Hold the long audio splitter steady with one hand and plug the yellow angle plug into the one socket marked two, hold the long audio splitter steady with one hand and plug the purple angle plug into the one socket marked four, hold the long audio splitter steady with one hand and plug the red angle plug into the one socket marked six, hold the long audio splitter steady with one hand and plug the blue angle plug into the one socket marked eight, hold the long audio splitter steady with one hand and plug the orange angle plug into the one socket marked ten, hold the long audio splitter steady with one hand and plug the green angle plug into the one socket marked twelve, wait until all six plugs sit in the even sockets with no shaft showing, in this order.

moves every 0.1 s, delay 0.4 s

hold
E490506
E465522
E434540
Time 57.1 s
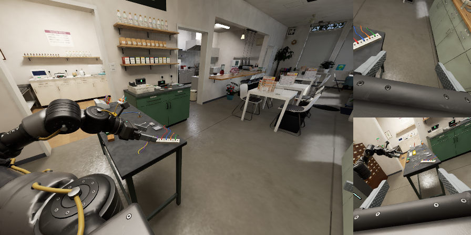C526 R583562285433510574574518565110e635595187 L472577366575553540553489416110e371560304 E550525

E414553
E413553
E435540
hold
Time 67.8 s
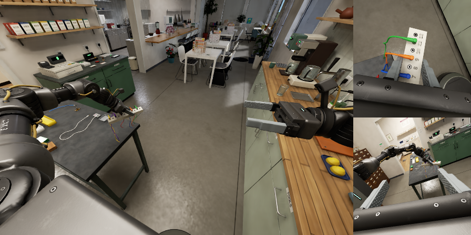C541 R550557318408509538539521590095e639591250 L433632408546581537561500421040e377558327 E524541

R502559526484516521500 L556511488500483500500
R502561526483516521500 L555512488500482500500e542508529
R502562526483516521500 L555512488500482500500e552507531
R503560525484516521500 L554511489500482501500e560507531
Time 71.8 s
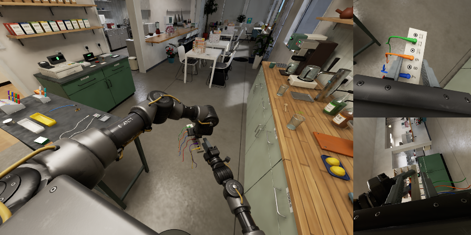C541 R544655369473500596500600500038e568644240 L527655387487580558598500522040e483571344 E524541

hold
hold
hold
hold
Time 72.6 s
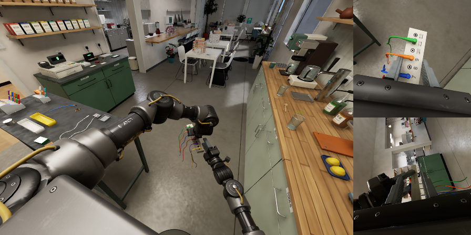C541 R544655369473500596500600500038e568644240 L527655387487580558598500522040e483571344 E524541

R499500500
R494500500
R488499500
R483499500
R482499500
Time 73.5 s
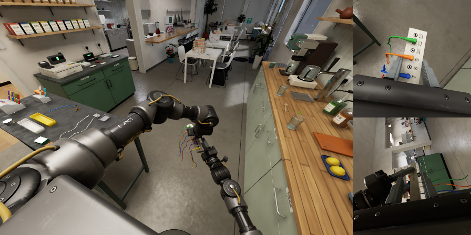C541 R539655370473500596500600500038e565644241 L527655387487580558598500522040e483571344 E524541

hold
R500500500500500501462
hold
R500500500500500500500
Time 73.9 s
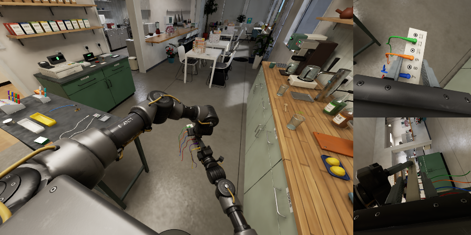C541 R534655370473500596500600500038e563644241 L527655387487580558598500522040e483571344 E524541

hold
hold
hold
hold
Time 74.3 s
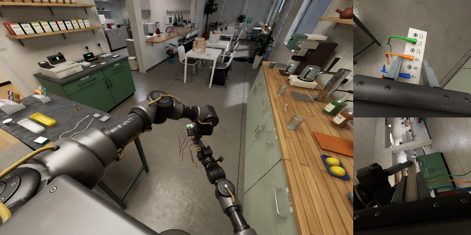C541 R534655370473500596499600500020e562644241 L527655387487580558598500522040e483571344 E524541

hold
L500500500501500500516
hold
hold
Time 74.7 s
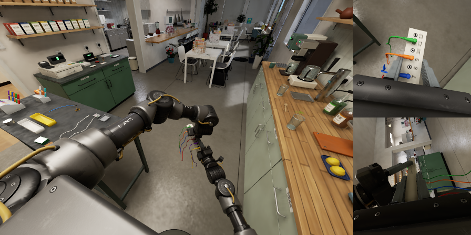C541 R534655370473500596500600500020e563643241 L527655387487580558598500522040e483571344 E524541

L500499499500500500500
hold
hold
hold
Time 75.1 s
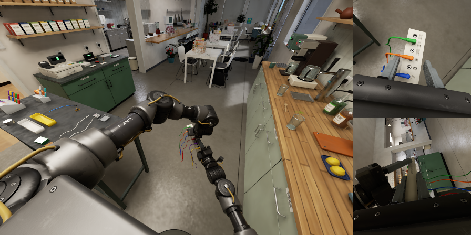C541 R535656370473500596500600500019e563643241 L527655387487580558598500522056e483571344 E524541

hold
hold
R499498499
hold
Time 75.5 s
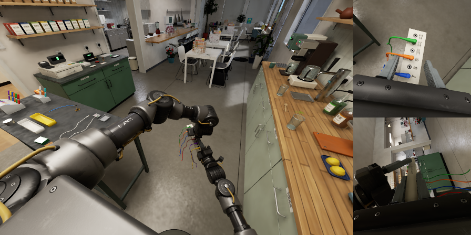C541 R535656370473500596500600500019e563644241 L527655387487580558598500522056e483571344 E524541

R500498499
hold
hold
hold
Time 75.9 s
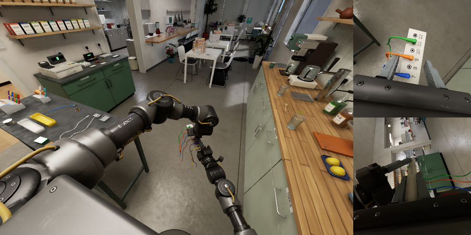C541 R534655370473500596500600500019e563644241 L527655387487580558598500522056e483571344 E524541

L500498499
L501489492e505486500
L504479485500501500460e506474501
L506472479500504499460e504466502
R501497499e500500500 L506472477501509498460e500462502
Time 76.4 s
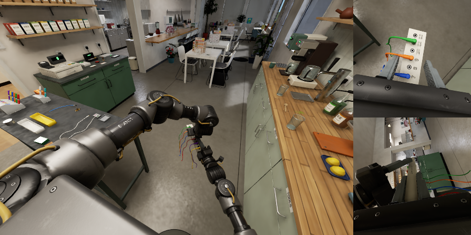C541 R534655370473500596500600500019e563644241 L527655387487580558598500522056e483571344 E524541

R502497499500499500500e503500500 L504482482504517498500e491467505
R502498499500498500500e504499500 L503492487506523497470
R502499499e505500500 L502498489506526496500e469495513
R502498499501499501500e505500500 L504498489507526495500
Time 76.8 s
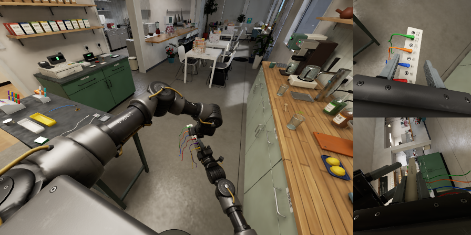C541 R534655370473500596500600500019e562644241 L529647380491580559598498518048e485562344 E524541

R503497499501498501500e505500500 L504498488507527495500
R504497498e505500500 L505497486507527496500
R504497498501498500500 L505497485507527496500e449507511
R503497498 L506497484507527495500e441516509
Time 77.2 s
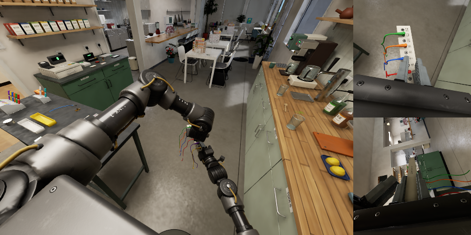C541 R535655369471501596500600499019e564644241 L531643375514575565599494486013e478554348 E524541

R503497499501498500500 L504497486507527495500e437522507
R502497499 L504495487508526495500e442526502
R503497499501498501500 L504495486508526495500e447528498
R504497499 L505496485507525495500e456528495
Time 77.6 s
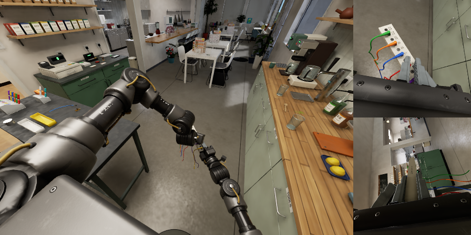C541 R537654369468500595500600500019e567644241 L533643368545566560584492446010e455556353 E524541

R504498499501499500500 L507498485507522495500e470523495
R503498498501499500500 L508501484506518496500e479524494
L509504481505516497500e486524494
R502498499501499501500 L509506479504515497500
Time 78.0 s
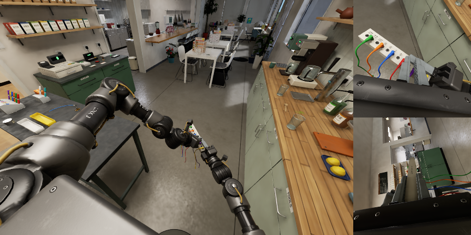C541 R538653369466500594500600500019e569644241 L535641363565559548563494423010e440563354 E524541

L507506481503513497500
L505504486503509498500
R500499500500500500500 L503502492502505499500
hold
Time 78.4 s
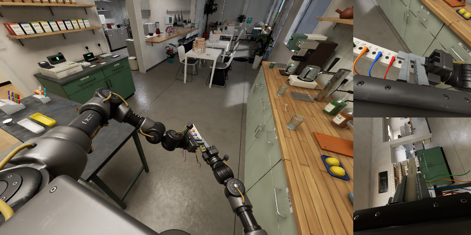C541 R539653368465499594500600501019e571643241 L538643355579552533539499408010e430574351 E524541

hold
R500499499
hold
hold
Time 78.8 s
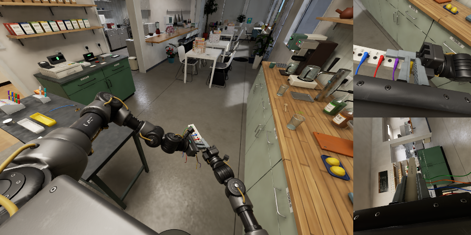C541 R539653368464499593500600501019e571643241 L540644351582550527531501405010e430576351 E524541

hold
hold
hold
hold
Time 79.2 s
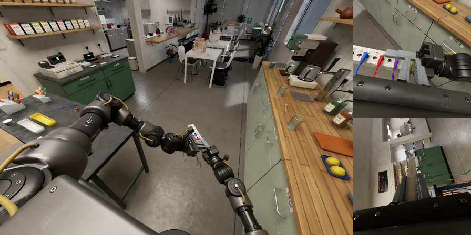C541 R539653368464499593500600501019e571643241 L540644351582550527531500405010e430576351 E524541

hold
L500504499
L501508499
L501509499
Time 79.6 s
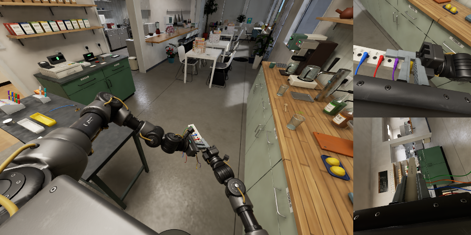C541 R539653368464499593500600501019e571643241 L540644351582550527531500405010e430576351 E524541

L500506500
L499504500
hold
hold
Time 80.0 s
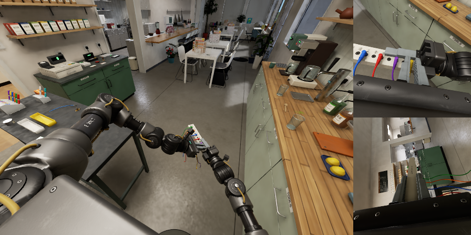C541 R539653368464499593500600500019e571643241 L540646351582550527531500405010e430578350 E524541

L500500500499500500490
hold
hold
hold
hold
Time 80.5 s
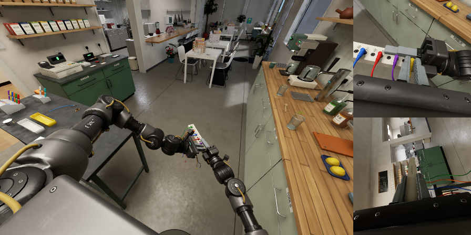C541 R539653368464499593500600501019e571643241 L540648351583550527531500405010e430579350 E524541

hold
L500496500
L500493500500500501500
L501491500
L501490500
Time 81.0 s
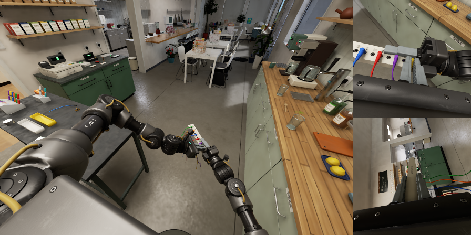C541 R539653368464499593500600500019e571643241 L540648351583550526531499405006e430579350 E524541

L501489499
L500488499501500498500
hold
hold
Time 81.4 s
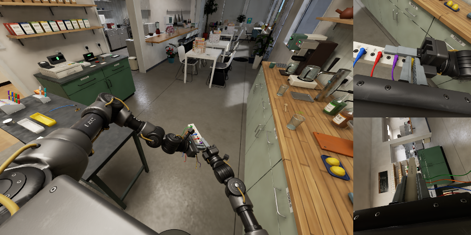C541 R539652368464500593499600500020e571643241 L540646351582552526531500405006e430577351 E524541

L500500499
hold
hold
hold
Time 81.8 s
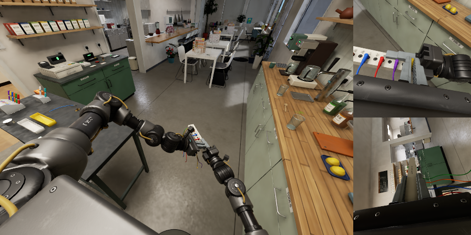C541 R539653368464499593500600501020e571643241 L540643351582550527531500405006e429576351 E524541

hold
hold
hold
hold
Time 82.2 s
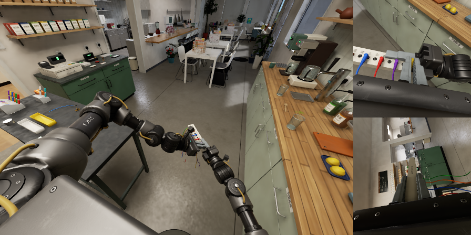C541 R539653368464499593500600500020e571643241 L540643351582550527531500405006e429576351 E524541

hold
hold
L498500503500494500500
L497499507500488500500
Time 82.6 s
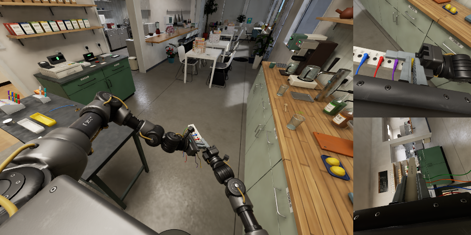C541 R539653368464499593500600501020e571643241 L540643351582550527531500405006e429576351 E524541

L496500508500485500500e508505500
L497500508500485500500e509506500
L498501506500488500500
L499501503500493500500
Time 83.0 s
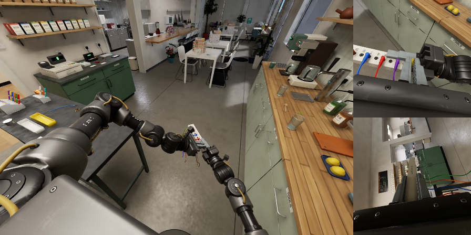C541 R539653368464499593500600500020e571643241 L539643353580550533538500408006e430577350 E524541

L500502500
L500503499
L500505499
L500506500
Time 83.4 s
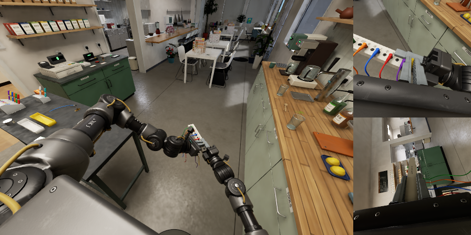C541 R539653368464499593500600501020e571643241 L538643355574550545552500415006e432579350 E524541

L499508499
L499508499
hold
hold
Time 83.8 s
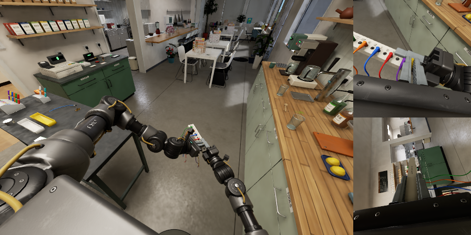C541 R539653368464499593500600500020e571643241 L538645355574550546553500415006e433581350 E524541

hold
hold
L499500500500500501510
L499499500500500501504
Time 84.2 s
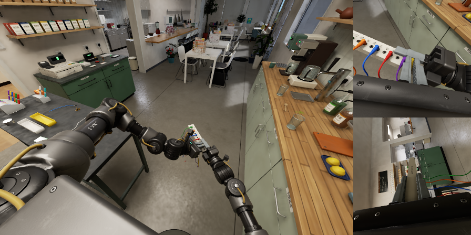C541 R539653368464499593500600501020e571643241 L539646355574549546553500415006e433583349 E524541

L499499500
hold
hold
hold
hold
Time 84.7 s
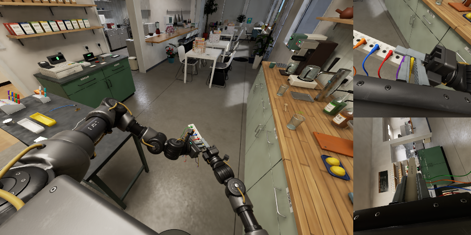C541 R539652368464499593500600501020e571643241 L538646355574550546553500415010e433582350 E524541

hold
L500499499
L499493498500502500500
L498487499500504500500
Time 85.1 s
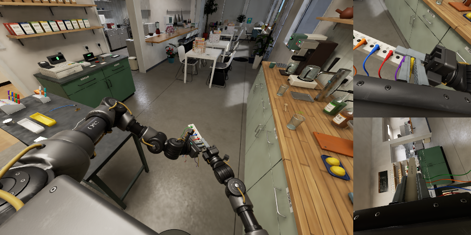C541 R539652368464499593500600501020e571643241 L538646355574550546553500415010e433582350 E524541

L499489503501509501500
L502495507502513501500
L503499510503514502500
L504500510503514501500
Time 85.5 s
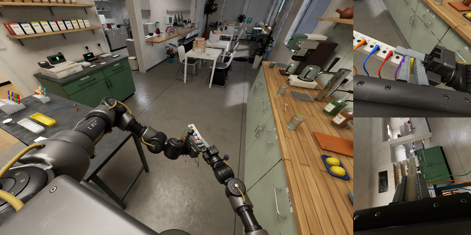C541 R539653368464499593500600501020e571643241 L538644355574550544551500414010e431580350 E524541

L503503506502509501500
L500507501501504500500
L499510498501501499500
L498513498502500499500e502510498
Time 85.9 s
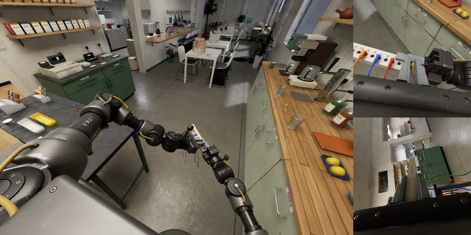C541 R539653368464499593500600501020e571643241 L539642357579550535538503408010e429575351 E524541

L498515498
L498516498501499500500
L498514498
hold
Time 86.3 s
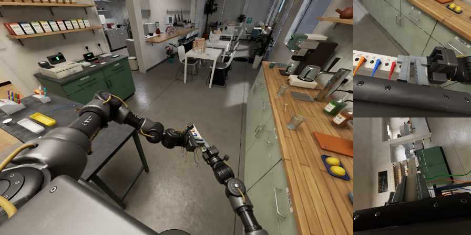C541 R539653368464500593500600500020e571643241 L539644359582549529530505405010e429576351 E524541

L498510499500500503500
hold
hold
hold
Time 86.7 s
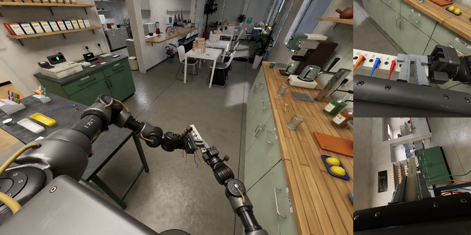C541 R540654368464499593501600501020e571643241 L539647358584546530531506405010e429579350 E524541

L499501499499500505500
L499492500498500505500
L496492501496504503500
L493497502494507501500
